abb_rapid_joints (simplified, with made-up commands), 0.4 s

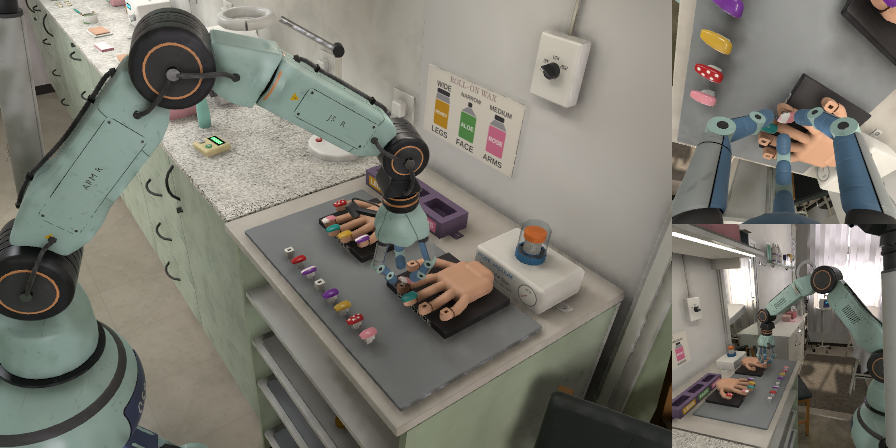R joints -3 26 90 1 50 -20, 540 34 970, 9 3 -100, 92 37 9, 28, tips 0 -22 147, 19 11 146, -19 11 146. Torso joints 255. Base. Camera 287 -707 1619, 15 80 -58, 98 -18 -1
MoveAbsJ [-2.9,25.7,90.1,1.4,50.3,-20.1], v10, fine, tool0;
g_MoveTo 28.0;
Set_thumb [0.0,-22.0,146.7];
Set_index [18.7,11.3,146.2];
Set_middle [-19.4,10.5,146.3];
Set_torso [255.2];
Set_base [0.0,0.0,0.0];

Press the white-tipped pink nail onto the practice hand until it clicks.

MoveAbsJ [-2.9,25.8,89.9,1.3,50.5,-20.0], v10, fine, tool0;
g_MoveTo 19.5;
Set_thumb [0.0,-17.0,146.7];
Set_index [15.7,9.3,146.2];
Set_middle [-15.4,8.6,146.3];
